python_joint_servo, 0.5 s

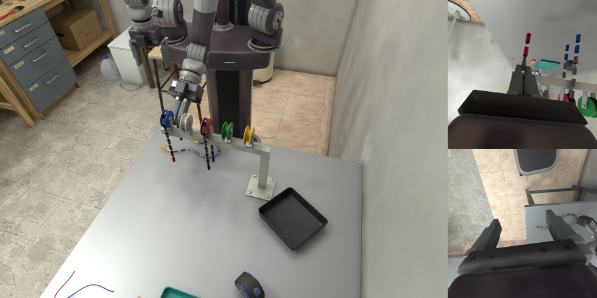R joints -4 -6 7 135 0 44 4, 294 -174 234, 0 0 -100, 0 100 0, 94. L joints -34 23 23 114 32 -36 -12, 508 -26 169, 79 -15 -59, 18 98 -1, 7. Torso joints 685. Camera 1099 275 742, -65 -17 -74, -21 98 -4
right.servo_j([-0.065, -0.105, 0.123, 2.356, 0.000, 0.769, 0.065])
right.gripper.move(0.094)
left.servo_j([-0.588, 0.400, 0.402, 1.991, 0.561, -0.627, -0.218])
left.gripper.move(0.007)
torso.move(0.685)

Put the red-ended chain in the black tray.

left.servo_j([-0.556, 0.135, 0.338, 2.125, 0.446, -0.517, -0.249])
left.gripper.move(0.000)
